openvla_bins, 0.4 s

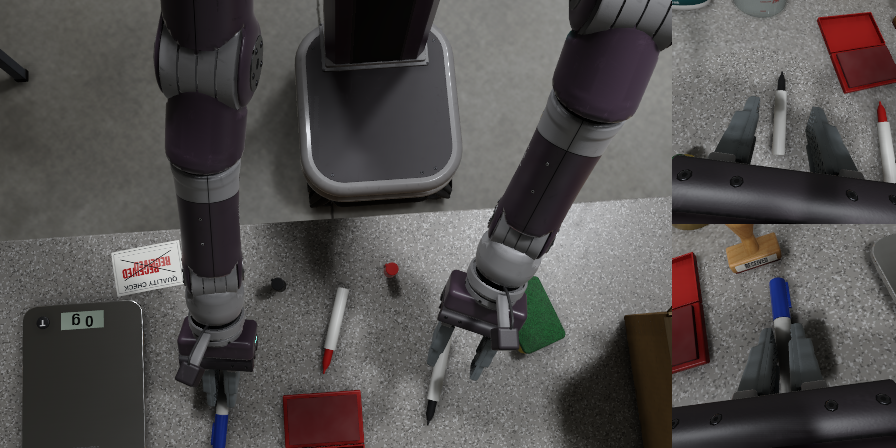R -157 234 920, -5 82 58, -100 -7 1, 16. L 155 176 863, -23 78 58, -95 -31 4, 46. Camera 968, 0 -16 -99

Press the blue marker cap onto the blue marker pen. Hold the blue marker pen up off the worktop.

128 127 128 129 128 128 97 128 128 128 128 128 128 126
